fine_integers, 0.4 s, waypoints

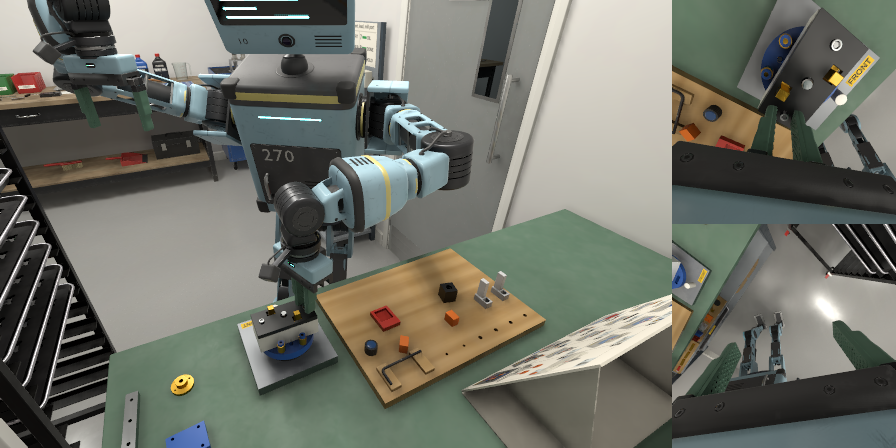R 409 -257 410, 0 0 -100, 0 -100 0, 110. L 533 140 116, 0 0 -100, -56 -83 0, 19. Base. Camera 1008 296 603, -83 -16 -53, -19 98 0
40936,-25709,40992,-31406,-4,-51,11000,53339,13987,11609,30021,-9214,13,1852,0,0,0

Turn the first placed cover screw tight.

40971,-25721,40983,-31404,-3,-42,11000,53340,13986,11509,30053,-9128,-12,1352,10,0,0
